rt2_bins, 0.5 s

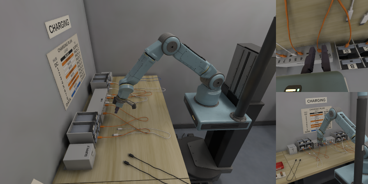R 683 108 82, 38 1 -93, -2 100 0, 18. Base. Camera 555 872 707, -1 -84 -54, -100 3 -2

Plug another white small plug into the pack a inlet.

0 91 192 119 128 129 131 192 128 128 128
